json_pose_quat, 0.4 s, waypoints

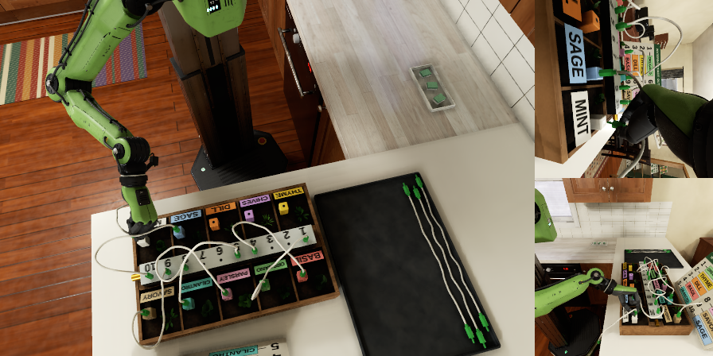R 461 -453 1061, 22 -69 -69, 97 25 6, 1, tips 17 35 124, 17 58 125, 7 45 63, -11 43 56. Base. Camera 864 -256 1934, -39 19 -90, 48 88 -2
{"arm": {"position": [0.461, -0.453, 1.061], "rotation": [0.325, 0.571, 0.722, -0.217], "gripper": 0.001, "thumb": [0.017, 0.035, 0.124], "index": [0.017, 0.058, 0.125], "middle": [0.007, 0.045, 0.063], "ring": [-0.011, 0.043, 0.056]}, "base": [0.000, 0.000, 0.000]}

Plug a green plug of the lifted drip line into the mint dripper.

{"arm": {"position": [0.460, -0.453, 1.060], "rotation": [0.326, 0.571, 0.721, -0.218], "gripper": 0.000, "thumb": [0.018, 0.053, 0.117], "index": [0.019, 0.041, 0.119], "ring": [-0.010, 0.043, 0.056]}, "base": [0.000, 0.000, -0.001]}
